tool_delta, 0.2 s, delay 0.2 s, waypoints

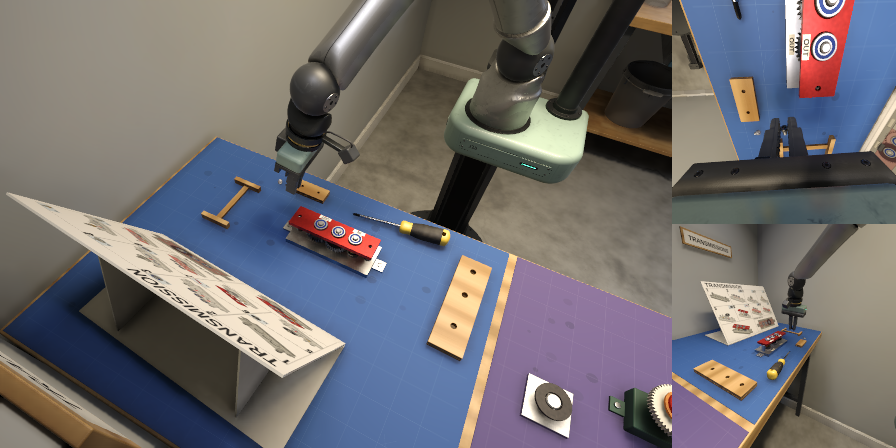R -58 557 531, -19 98 3, -40 -5 -92, 10. Camera 1496, 4 79 61, 100 -5 0

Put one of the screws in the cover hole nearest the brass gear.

R539510478505473419491
